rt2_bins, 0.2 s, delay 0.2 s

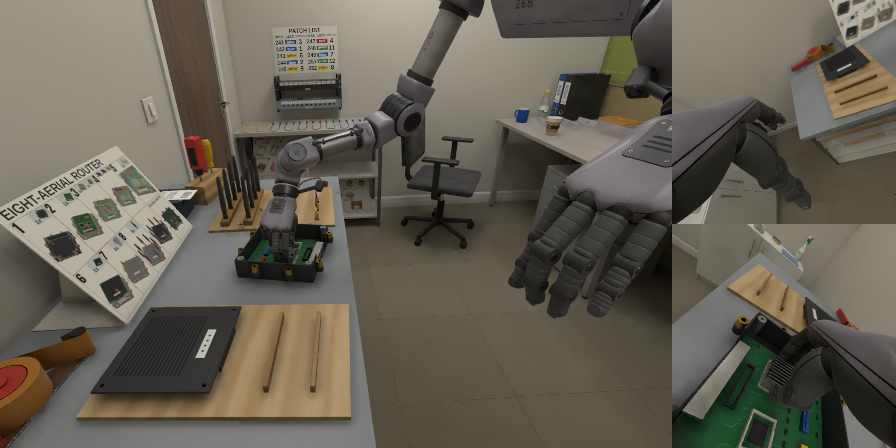R 506 -308 897, 5 4 -100, 70 71 7, 34, tips 14 22 124, 23 71 126, 5 72 125, -12 42 56, -28 39 51. L 470 280 1173, 0 0 -100, -97 26 0, 96, tips 15 12 123, 26 -105 124, 5 -106 125, -16 -106 122, -40 -102 103. Base. Camera 796 379 1366, -47 -74 -47, -83 55 -3

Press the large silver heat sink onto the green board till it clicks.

0 125 128 124 128 128 128 204 128 128 128 128 128 128 128 128 128 128 128 128 128 128 128 128 128 128 128 128 128 0 128 128 128 128 128 128 128 128 128 128 128 128 128 128 128 128 128 128
